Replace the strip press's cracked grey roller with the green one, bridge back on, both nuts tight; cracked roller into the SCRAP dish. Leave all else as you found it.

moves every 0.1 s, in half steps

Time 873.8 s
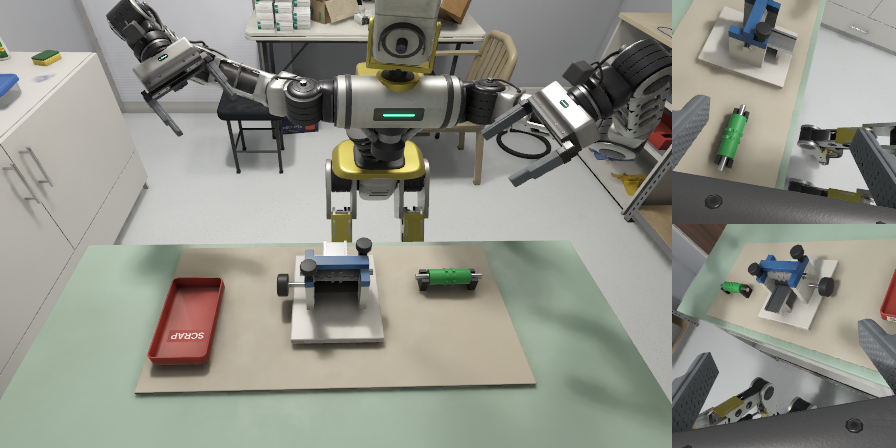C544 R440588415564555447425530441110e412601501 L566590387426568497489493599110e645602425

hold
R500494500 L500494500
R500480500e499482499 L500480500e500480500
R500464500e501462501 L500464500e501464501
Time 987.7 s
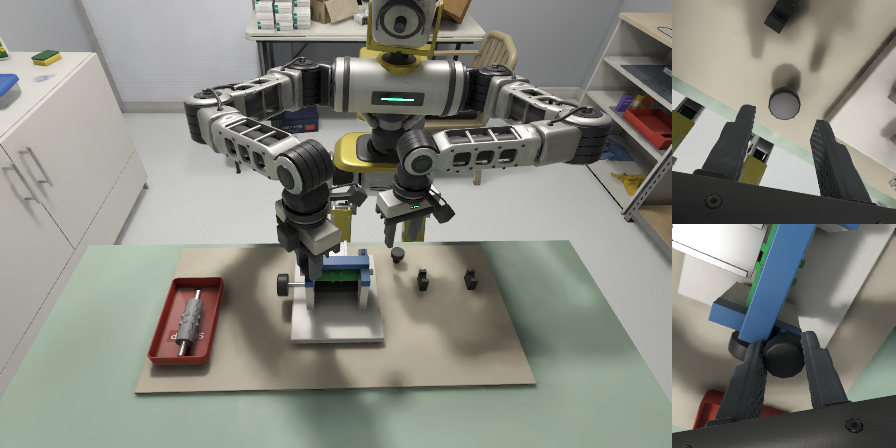C544 R488630359500600500560500420028e442589413 L533645390500600500407500463044e604588400

R499500501500614500500
R499500501500614500500
R499500501500614500500
R499500501500614500500
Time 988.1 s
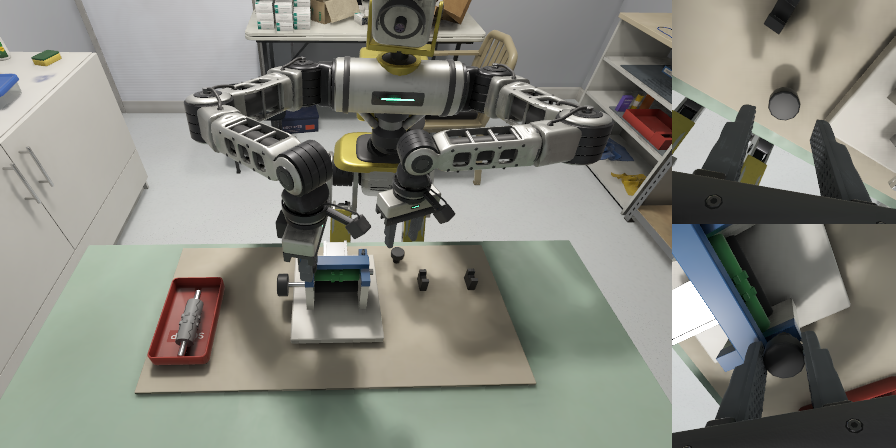C544 R488630359500600500472500404028e442588413 L533645390500600500407500463044e604587400

R499500501500614500500
R499500501499614501500
R499500501499616501500
R498500504499616501500
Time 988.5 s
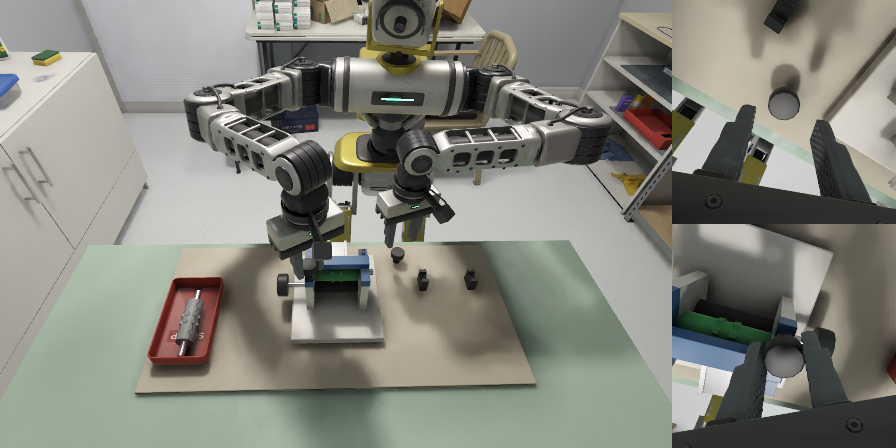C544 R487630359500600500409500458028e442588413 L533645390500600500407500463044e604587400

R498500504499614501500
R500500503501614501500e500488503
R500498503501614501500
R500498503501614501500
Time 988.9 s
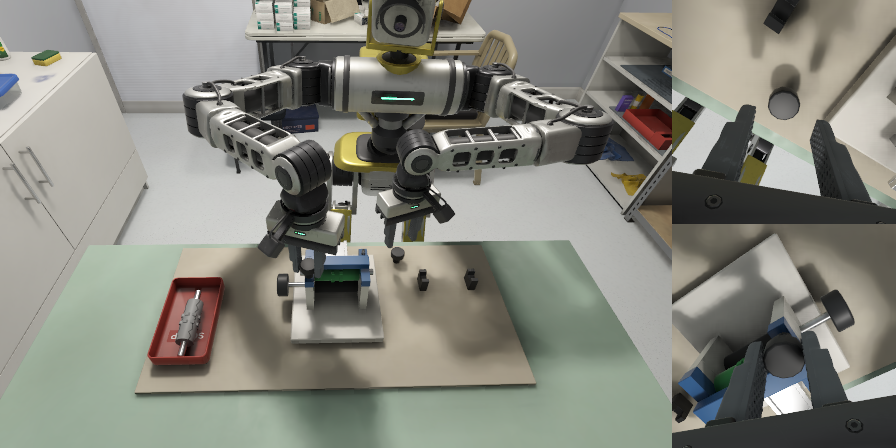C544 R487631358500600500408500539028e442586414 L533645390500600500407500463044e604587400

R501498504501614501500
R501498504500614500500
R501498504500614500500
R503498503501614501500
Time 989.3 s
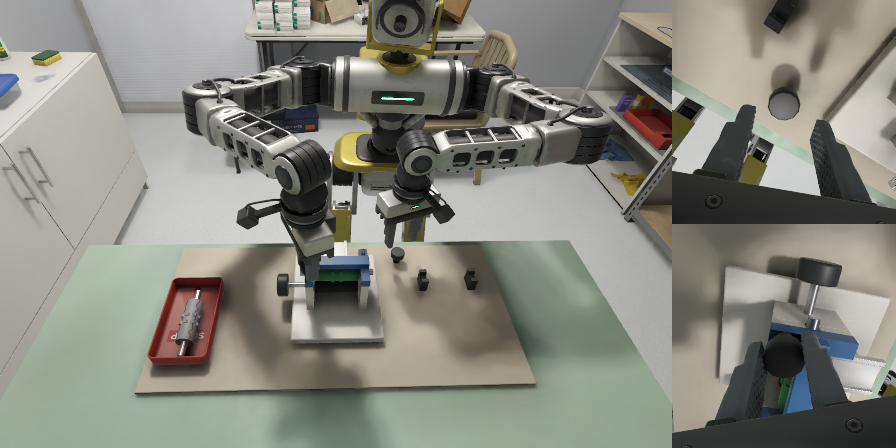C544 R487631359500600500467500594028e442585414 L533645390500600500407500463044e604587400

R503498503500614500500
R503498503500614500500
R501498501501614499500e503486503
R501498501500588500500
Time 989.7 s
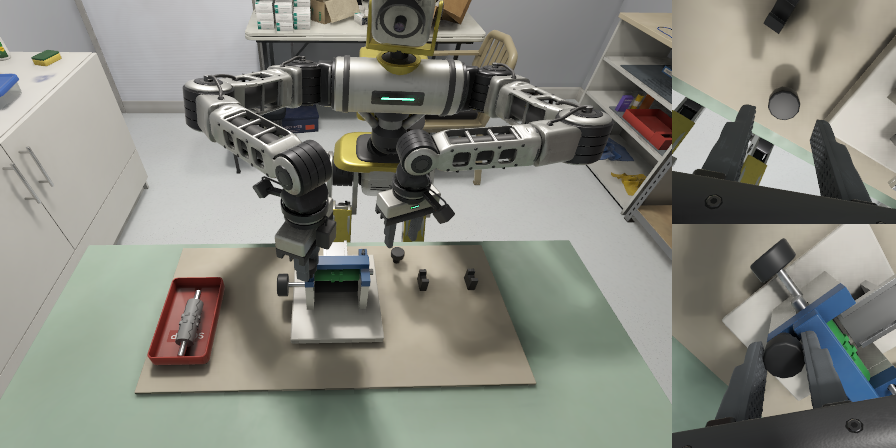C544 R487631359499600500546500589028e442583414 L533645390500600500407500463044e604587400

R501498501500544500500
hold
hold
R503498500500500500510
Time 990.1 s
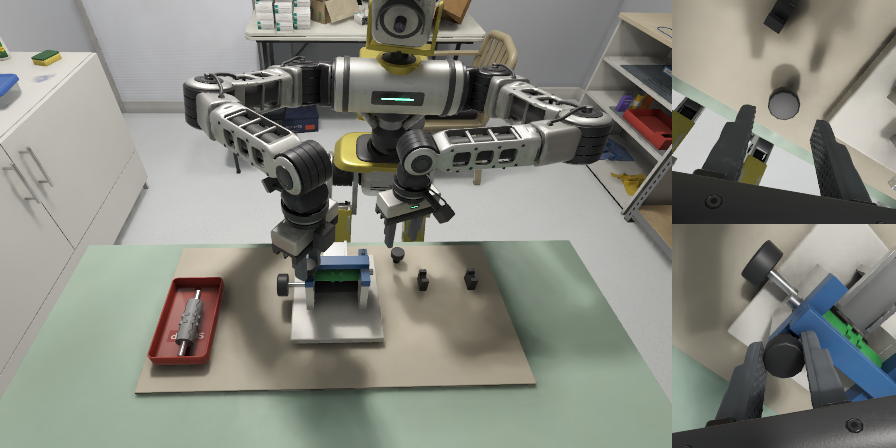C544 R487631359499600500556500583029e442582415 L533645390500600500407500463044e604587400

hold
hold
hold
R497500500500492500500
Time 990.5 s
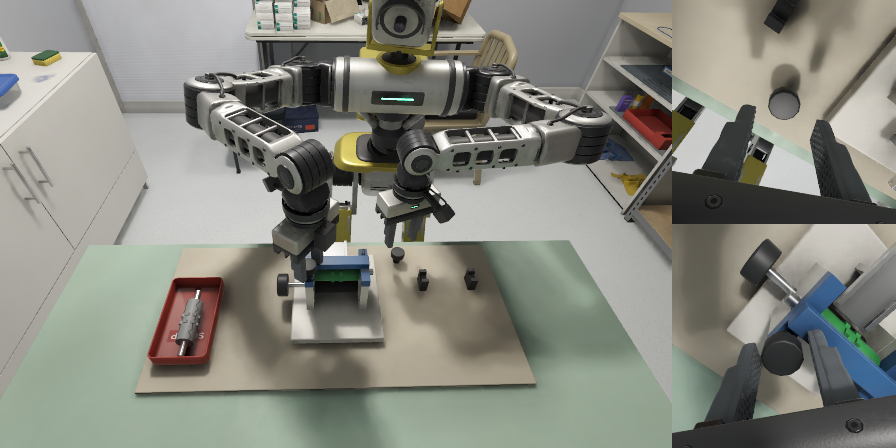C544 R488630359499600500555500583038e443582415 L533645390500600500407500463044e604587400

R499500501500454500500
R500502500500412500500
R500502500501390499500
R500500500501386499500
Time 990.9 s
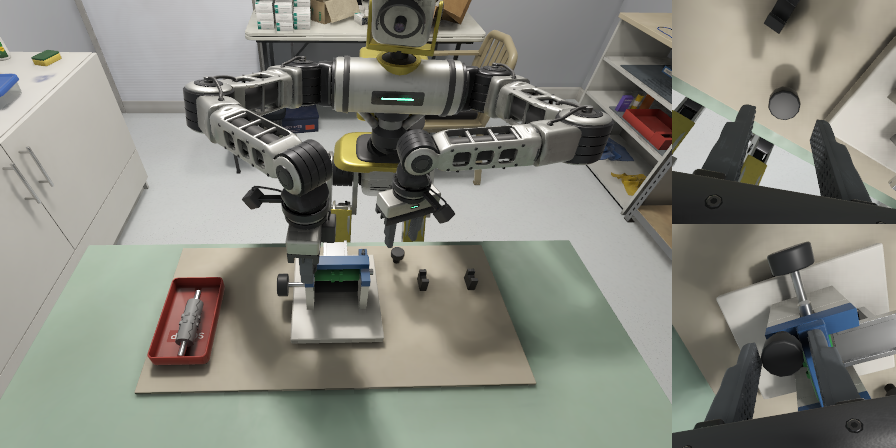C544 R487630359500600501495499600038e442584414 L533645390500600500407500463044e604587400

R500500500500386500500
R500500500500386500500
R500500500500386500500
R500500500500386500500
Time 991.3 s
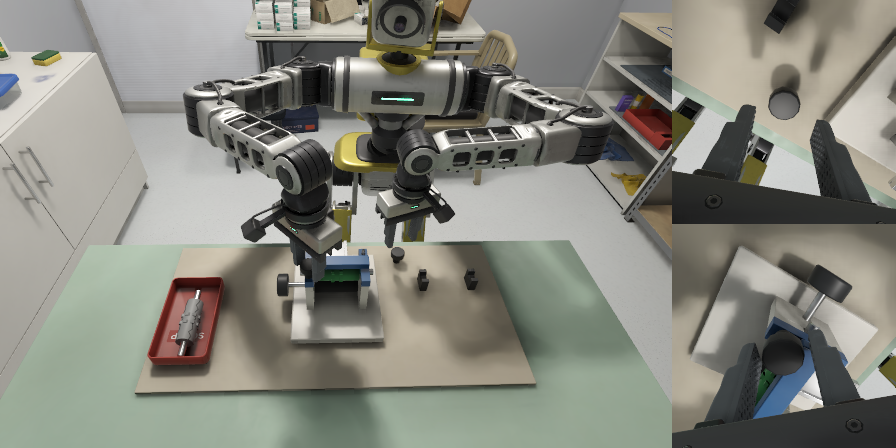C544 R487630359500600500430500571038e442586414 L533645390500600500407500463044e604587400

R500500500500386500500
R500500500500386500500
R500500500500386500500
R500500500500386500500
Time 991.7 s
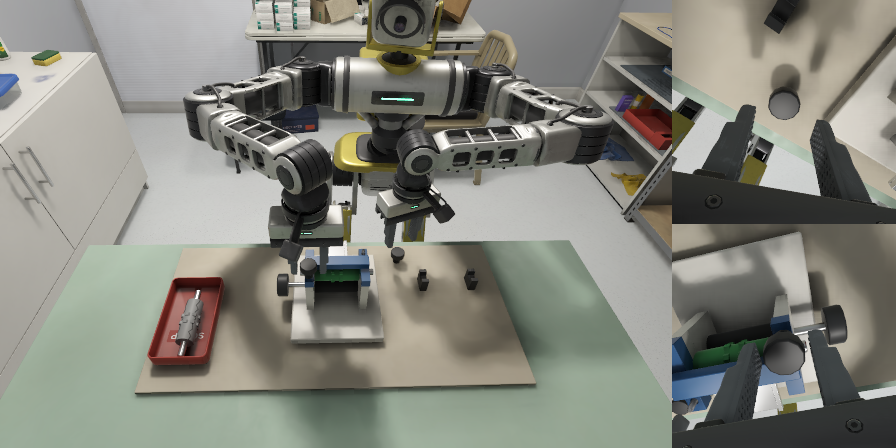C544 R487630359500600500400500496038e442587414 L533645390500600500407500463044e604587400

R500500500500386500500e500498500
R500500500500386500500
R500500500500386500500
R500500500500386500500
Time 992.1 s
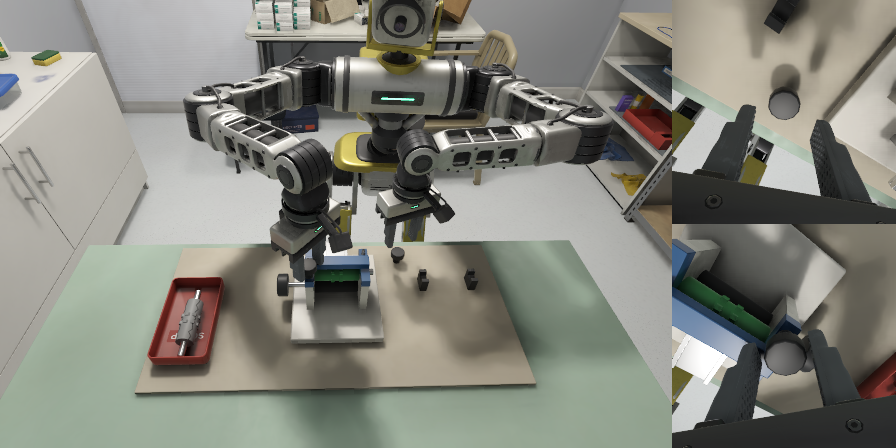C544 R487630359500600500445500417038e442588413 L533645390500600500407500463044e604587400

R500500500500386500500
R500500500501386499500
R500500500501386499500
R500500500500386500500
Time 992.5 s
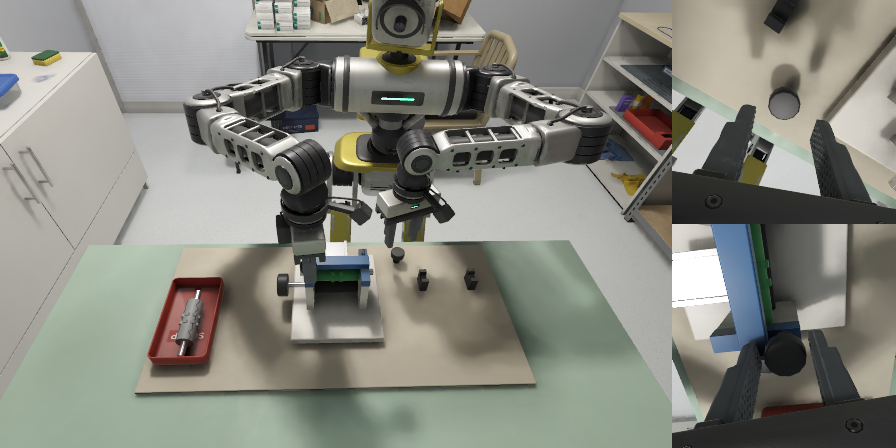C544 R487630359500600500525500403038e442589413 L533645390500600500407500463044e604587400

R500500500499384501500
R500500500500384500500
R500500500501386501500
R500500500501394501500
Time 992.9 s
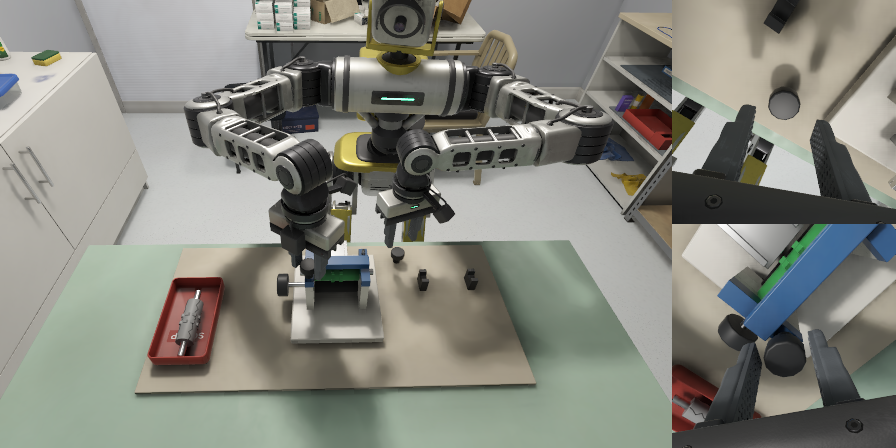C544 R487630359499600500589501453038e442590413 L533645390500600500407500463044e604587400

R500500500500432500500
hold
R500500500500496500500
hold
hold
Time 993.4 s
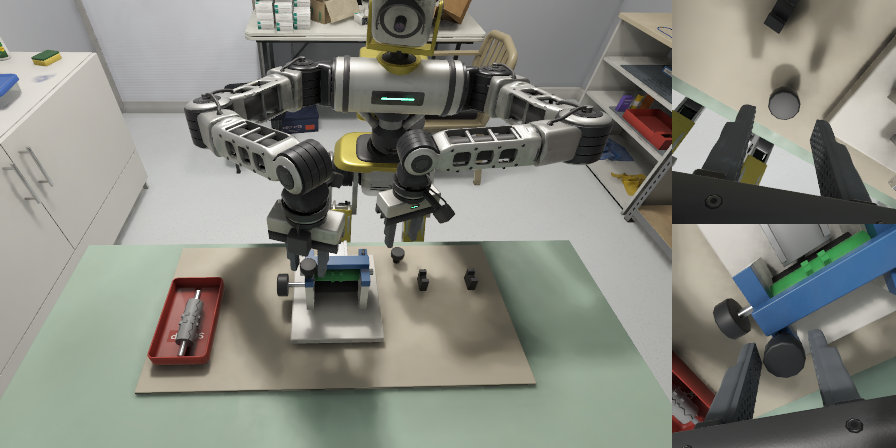C544 R487630359500600500596500473038e442591413 L533645390500600500407500463044e604587400

R500500500500502500462
hold
R500500500500500500500
hold
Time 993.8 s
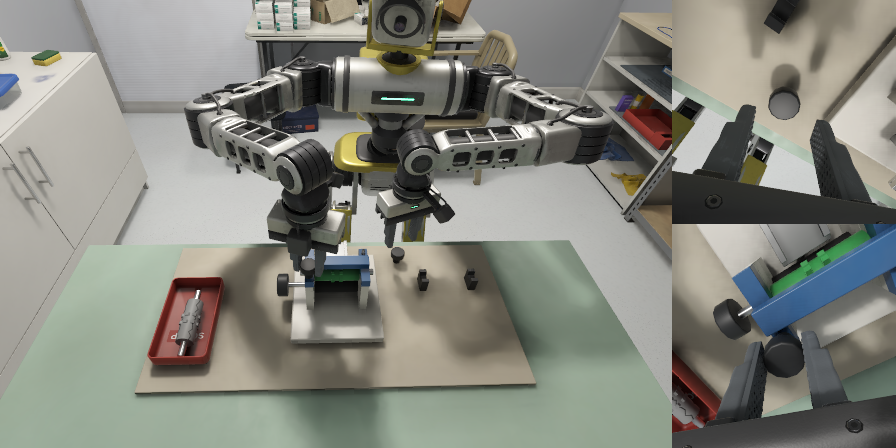C544 R487630359499600500596501472028e442590413 L533645390500600500407500463044e604587400

R500500500500508500500
R500500500500546500500e500494500
R500500500500588500500
R500500500500610500500
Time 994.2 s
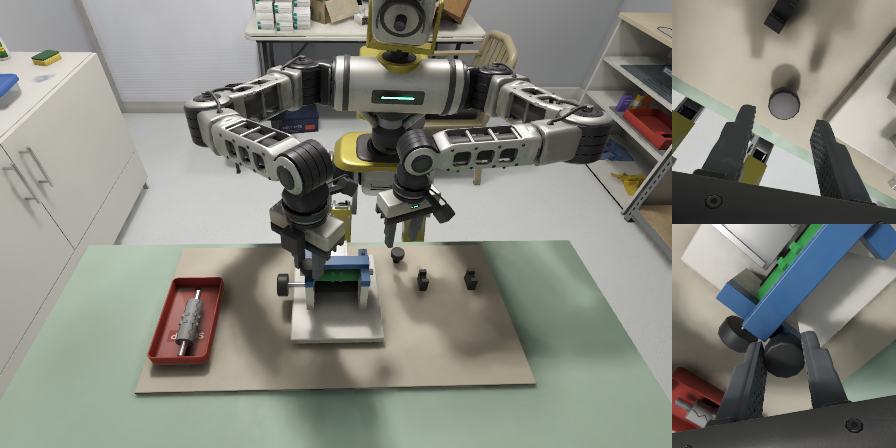C544 R488630359500600500582501443028e442590413 L533645390500600500407500463044e604587400

R499500499500614500500
R499500499500614500500
R499500501499614501500e497488506
R499500501499614501500
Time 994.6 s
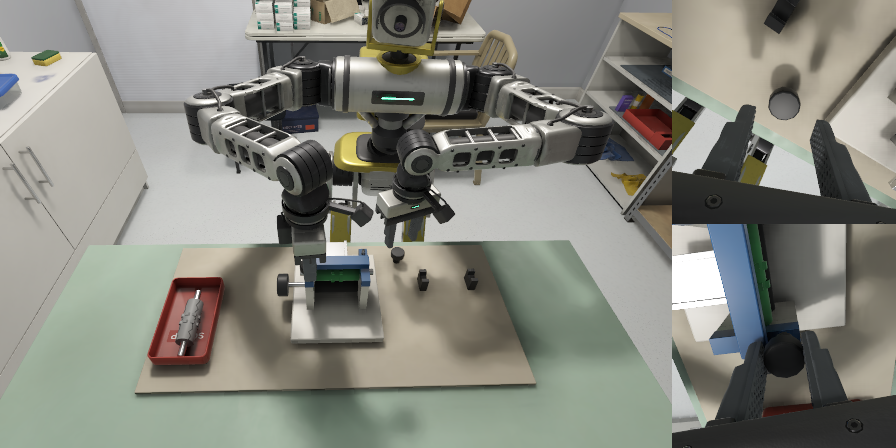C544 R488630359500600501503501400028e442589413 L533645390500600500407500463044e604587400

R499500501499614501500
R499500501499614501500
R499500501499616501500
R497498503499616501500
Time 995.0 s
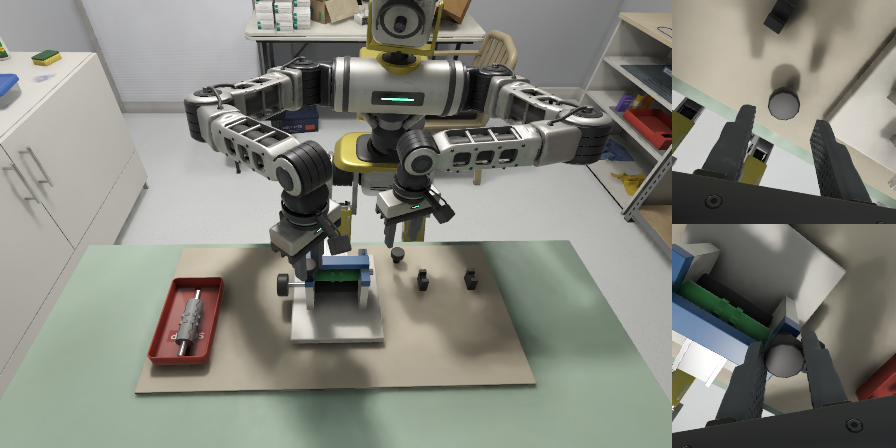C544 R488630359500600501427500432028e442588413 L533645390500600500407500463044e604587400

R498498504499614501500
R498498504499614501500
R498498504500614503500
R498498504501614501500
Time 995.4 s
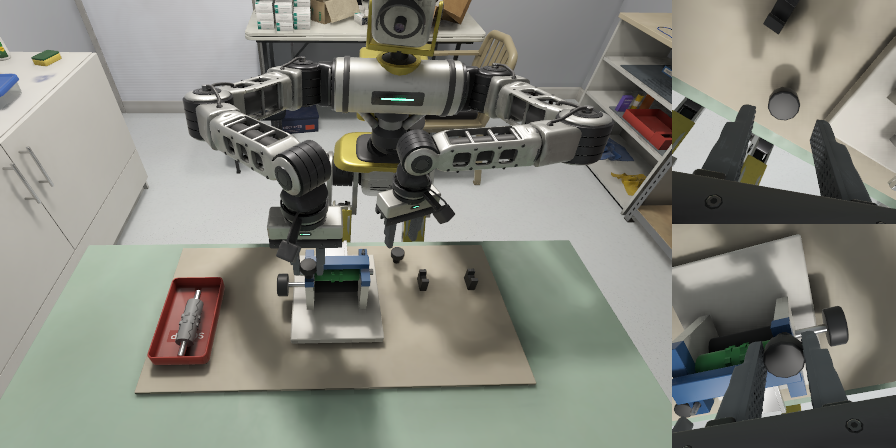C544 R487631358500600500400500508028e442587414 L533645390500600500407500463044e604587400

R500498503501614501500
R501498504501614501500e503488500
R501498504501614501500
R501498504501614501500
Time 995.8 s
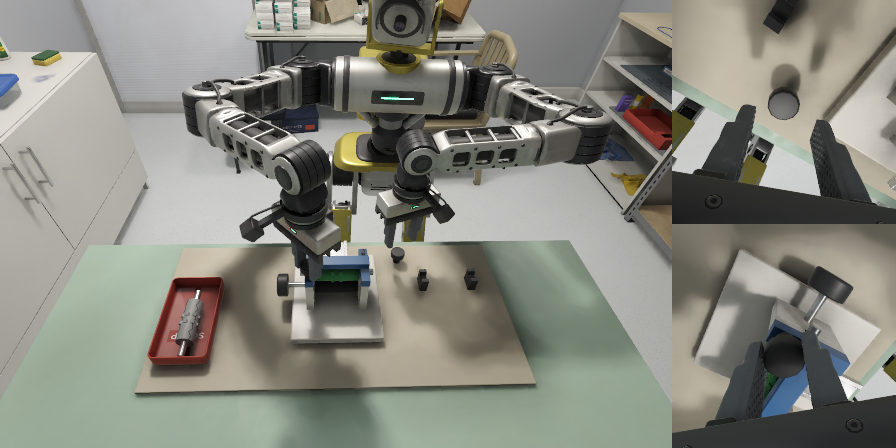C544 R487631359500600500439500580028e442585414 L533645390500600500407500463044e604587400

R501498504501614501500
R503498503500614500500
R503498503500614500500
R503498503500614500500e504486502
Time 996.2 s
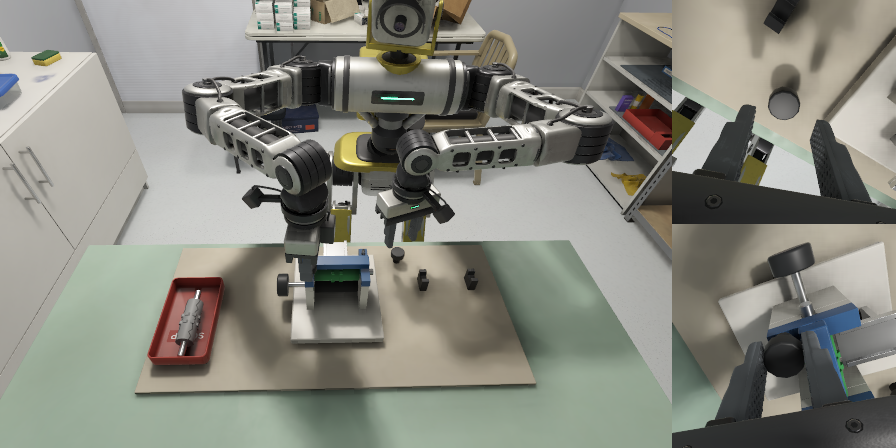C544 R487631359499600500508500600028e442584414 L533645390500600500407500463044e604587400

R501498501500606500500
R503498500500568500500
hold
hold
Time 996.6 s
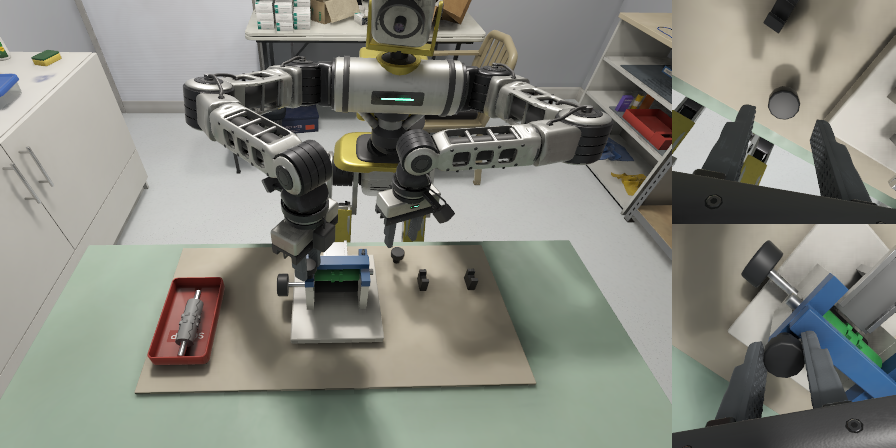C544 R487631359499600500556500583028e442583415 L533645390500600500407500463044e604587400

hold
R503498500500500500510
hold
hold
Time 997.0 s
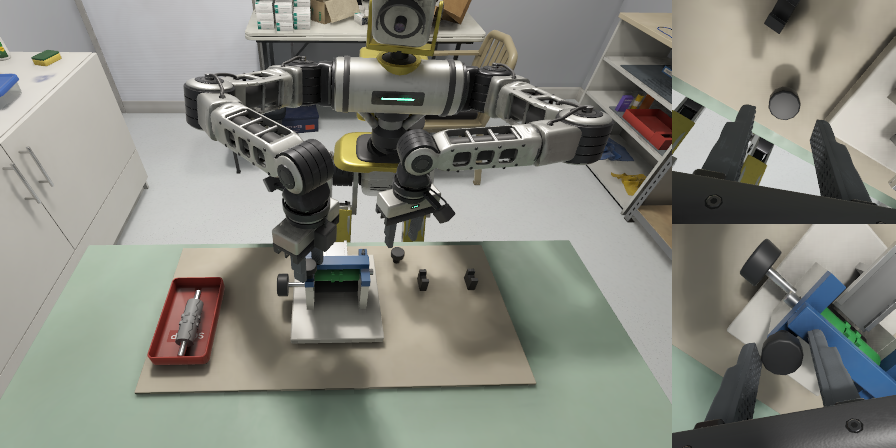C544 R488630359499600500556500583038e442582414 L533645390500600500407500463044e604587400

hold
R499500501501474499500
R500500500501430499500
R499500499500398500500
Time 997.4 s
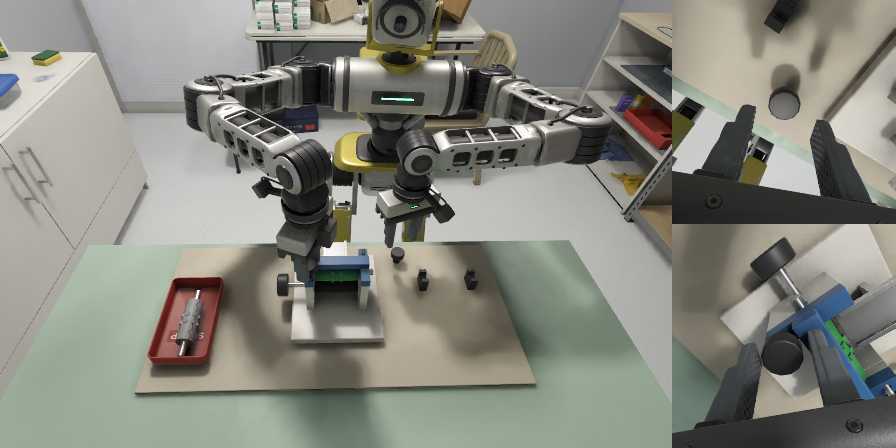C544 R487630359500600501526500596038e442583414 L533645390500600500407500463044e604587400

R500502500500388500500
R500500500500386500500
R500500500500386500500
R500500500500386500500
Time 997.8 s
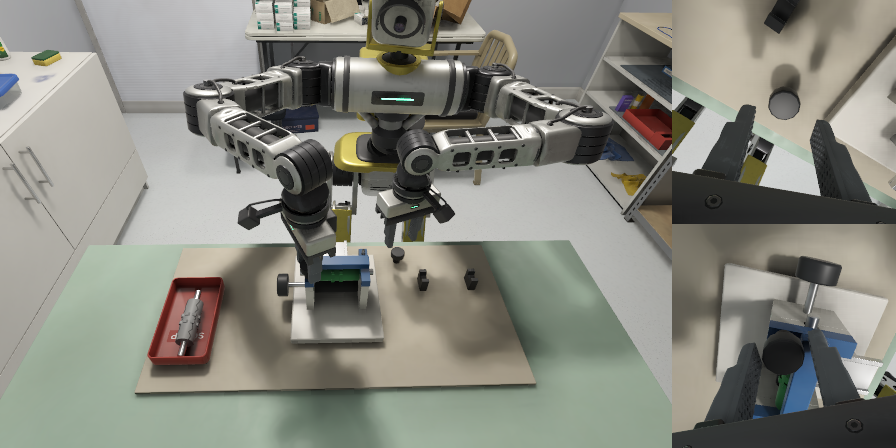C544 R487630359500600500455500589038e442585414 L533645390500600500407500463044e604587400

R500500500500386500500
R500500500500386500500
R500500500500386500500
R500500500500386500500e499498501
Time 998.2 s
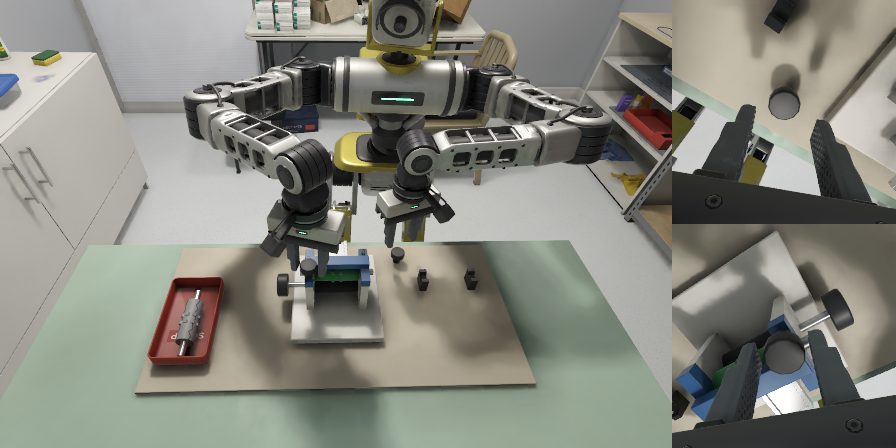C544 R488630359500600500401500517038e442587414 L533645390500600500407500463044e604587400

R499500501500386500500
R500500500500386500500
R500502500500384500500
R500500500500384500500
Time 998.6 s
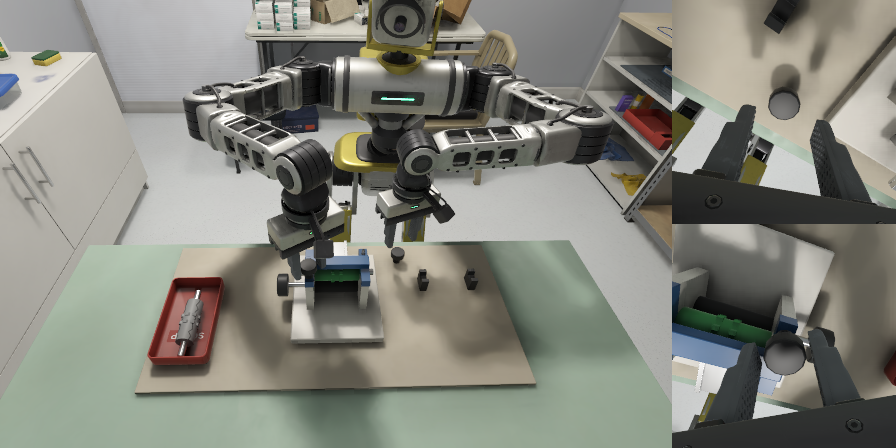C544 R487631359500600500422500437038e442587414 L533645390500600500407500463044e604587400

R500498500500386500500
R500500500501386501500
R500502500501386501500
R500500500501386499500
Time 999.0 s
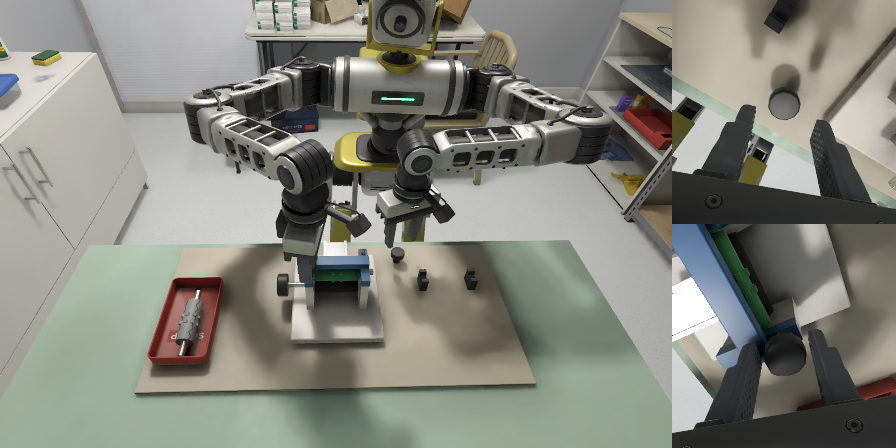C544 R487630359499600500494500400038e442589413 L533645390500600500407500463044e604587400

R500500500501386499500
R500500500500386500500
R500500500500386500500
R500500500500386500500
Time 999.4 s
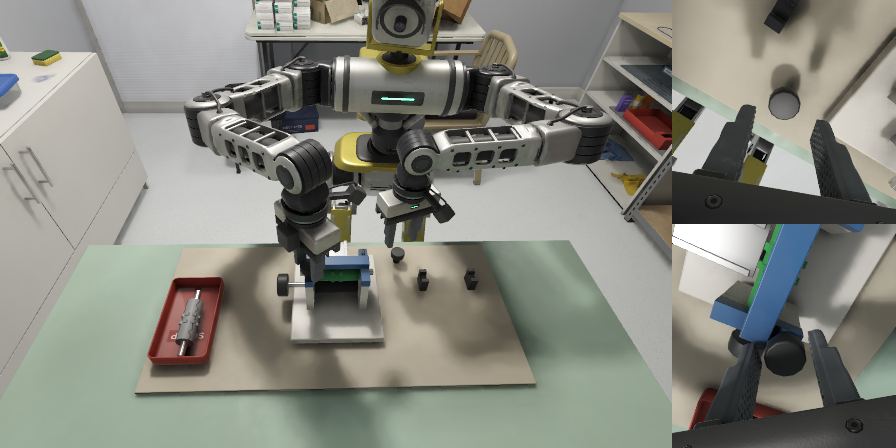C544 R487630359500600500562500422038e442590413 L533645390500600500407500463044e604587400

R500500500500386500500
R500500500500410500500
R500500500500456500500
R500500500500488500500
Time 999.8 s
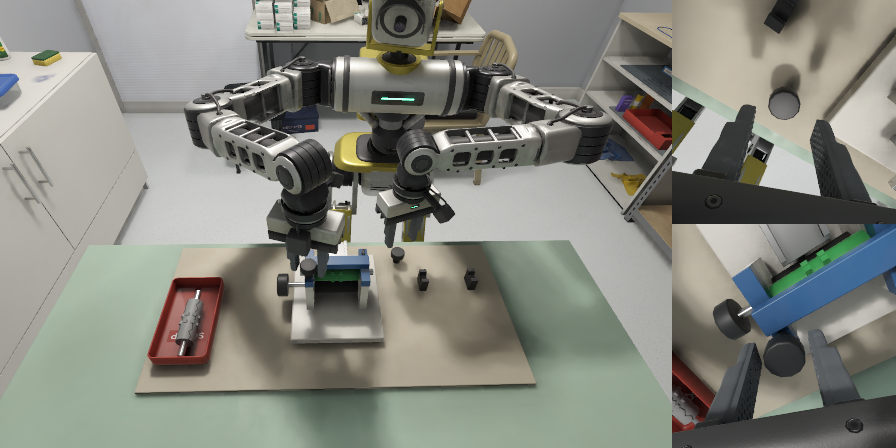C544 R487630359500600500596500472038e442591413 L533645390500600500407500463044e604587400

hold
hold
R500500500500502500462
Re500494500
hold
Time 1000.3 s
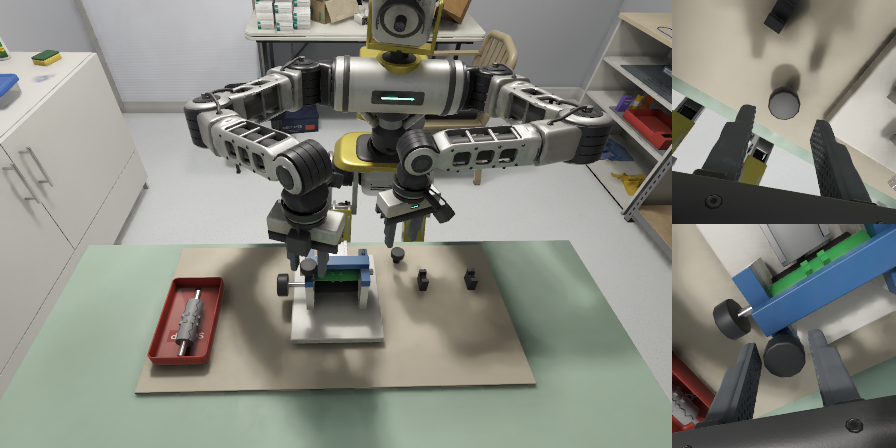C544 R487630359500600500596500472038e442590413 L533645390500600500407500463044e604587400

hold
hold
hold
hold
hold
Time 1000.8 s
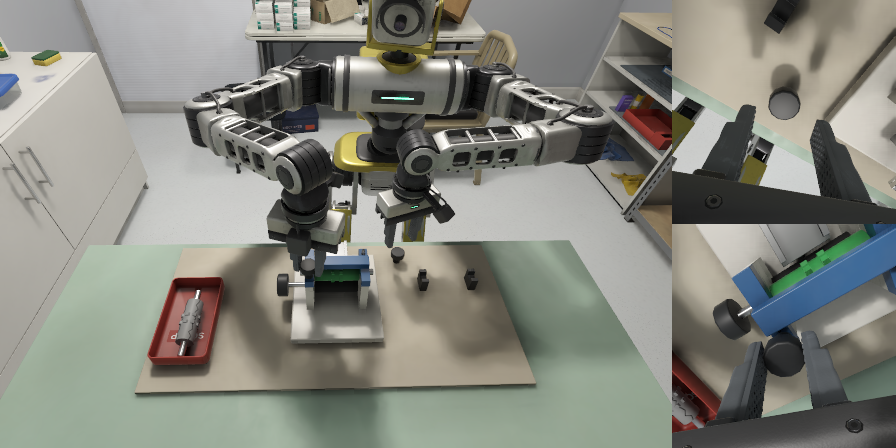C544 R487630359500600500596500472028e442590413 L533645390500600500407500463044e604587400

R500500500500524500500
R500500500500568500500
R500500500500602500500
R500500500500612500500
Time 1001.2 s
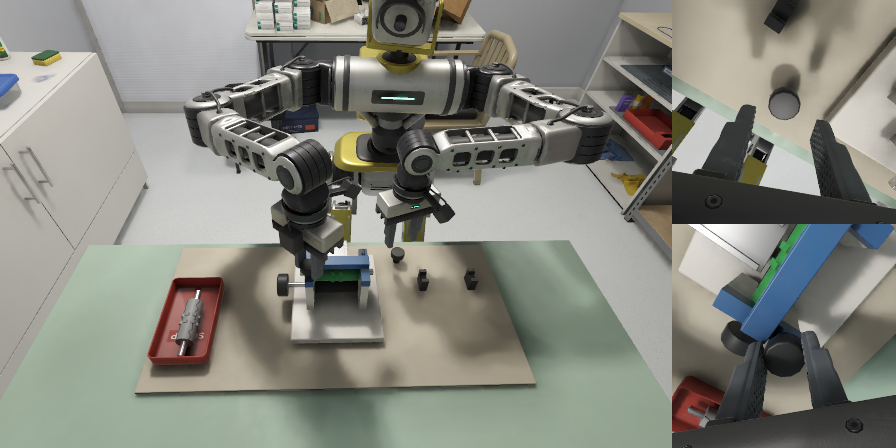C544 R488630359500600500569500427028e442590413 L533645390500600500407500463044e604587400

R500500500500614500500
R499500501500614500500
R499500501500614500500e498488504
R499500501500616500500
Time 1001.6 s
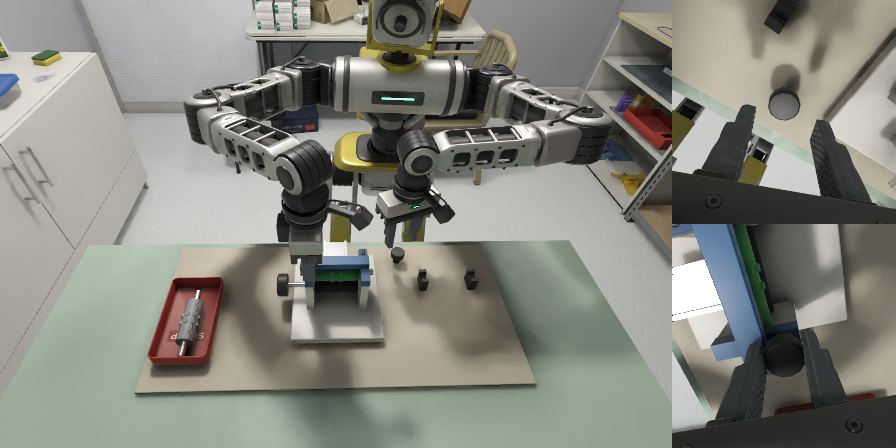C544 R488630359500600500492500400028e442589413 L533645390500600500407500463044e604587400

R499500501500616500500
R499500501500614500500
R499500501500614500500
R497500503500614500500
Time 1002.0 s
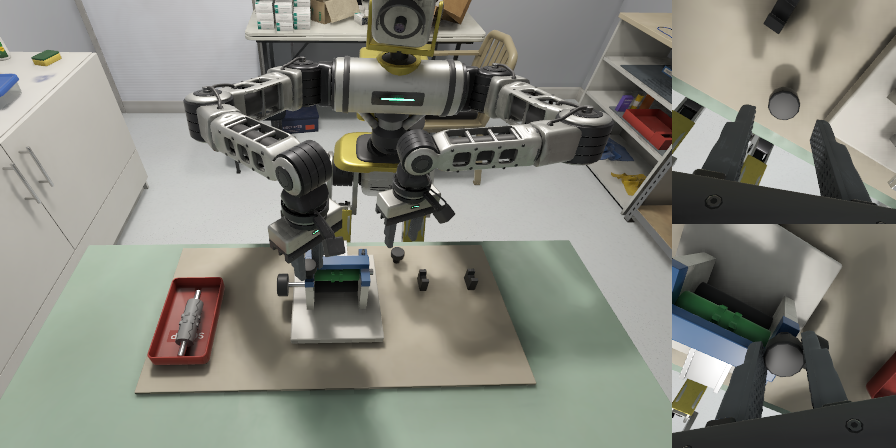C544 R488630359500600500421500439028e442588413 L533645390500600500407500463044e604587400

R498498504501614501500
R498498504501614501500
R500498503501614501500
R500498503501614501500
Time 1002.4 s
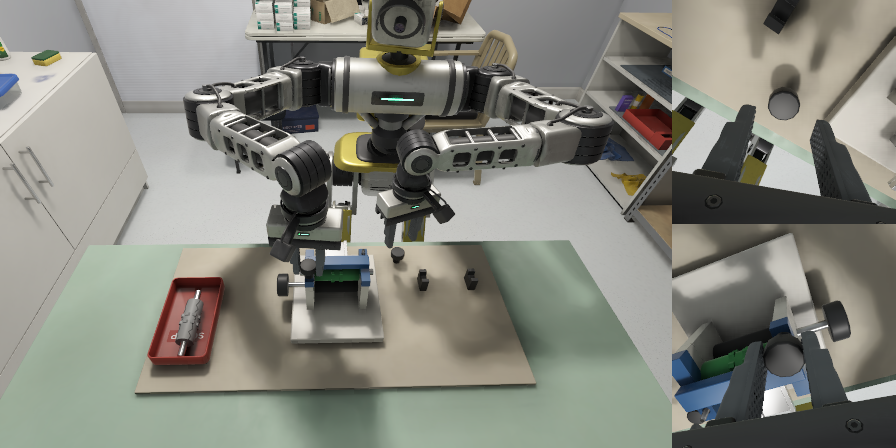C544 R487631358500600500402500518028e442587414 L533645390500600500407500463044e604587400

R501498504500614500500
R501498504500614500500e498486504
R501498504501614501500
R501498504501614501500
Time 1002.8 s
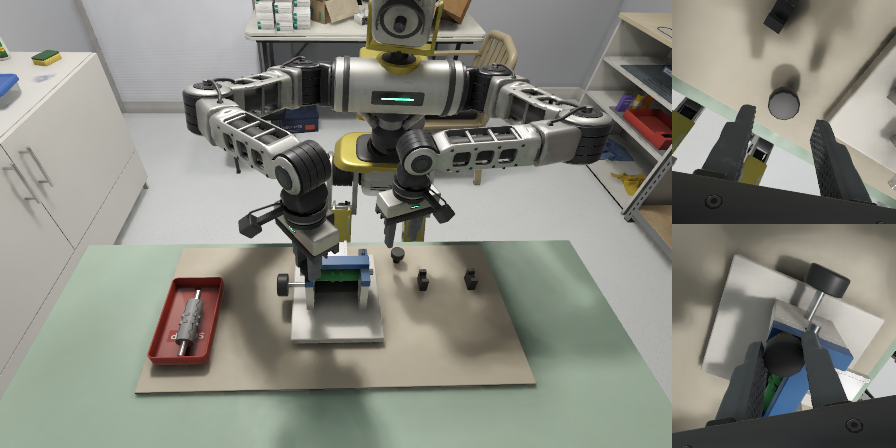C544 R487631359500600500448500585028e442585414 L533645390500600500407500463044e604587400

R503498503500614500500
R503498503500614500500
R503498503500614500500
R503498503500614500500
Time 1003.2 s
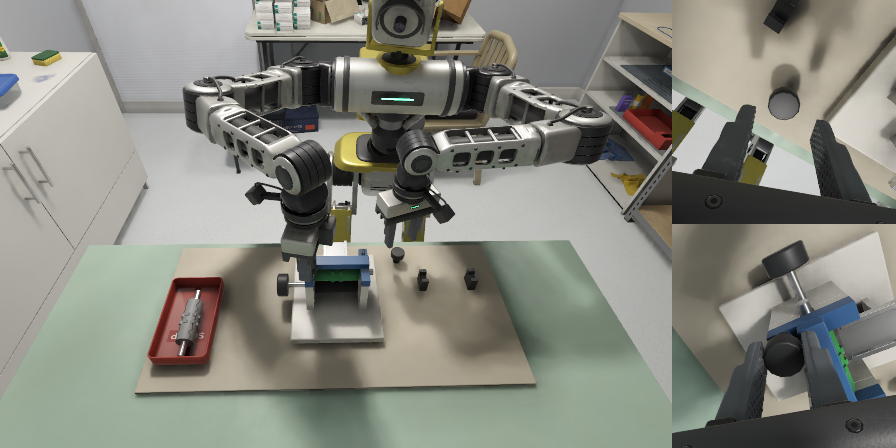C544 R487631359499600500528500596028e442584414 L533645390500600500407500463044e604587400

R503498500500590500500
R503498500500544500500
R503498500500512500500
hold
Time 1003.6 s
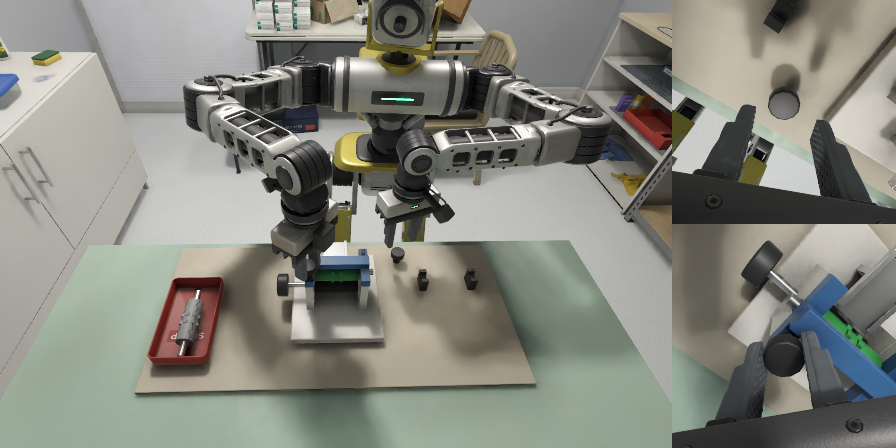C544 R487631359499600500556500583028e442583414 L533645390500600500407500463044e604587400

hold
R503498500500498500510
hold
R500498500500500500500
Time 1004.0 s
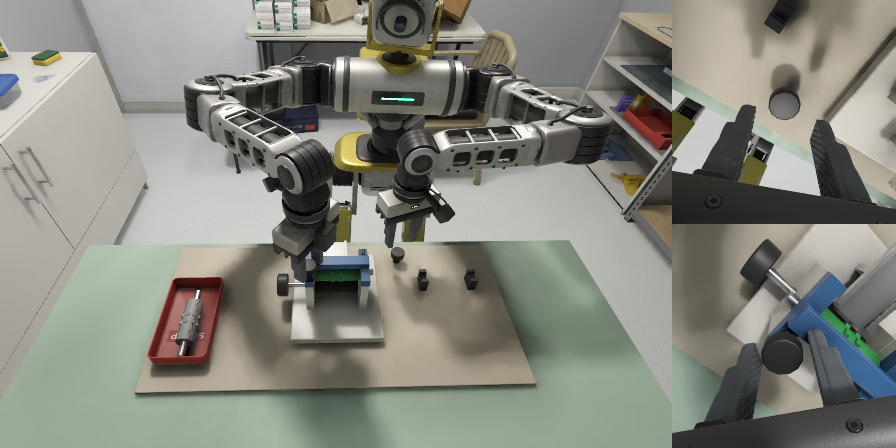C544 R488630359499600500556500583038e442583414 L533645390500600500407500463044e604587400

hold
R500500500500476500500 L500502500500496500500
R500502500500432500500 L500504500500486500500
R500502500500400500500 L500508500500472500500
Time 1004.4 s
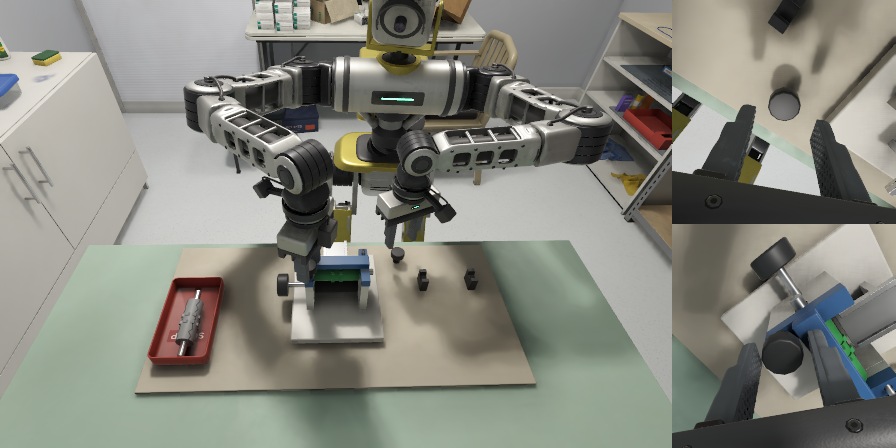C544 R487630359499600500527500596038e442584414 L533646390500600500410500456044e604587400

R500500500500388500500 L500510500500456500500
R500500500500386500500 L500514500500442500500
R499500501501388499500 L501516501500436500500
R500500500501388499500e500500500 L501518501500438500500
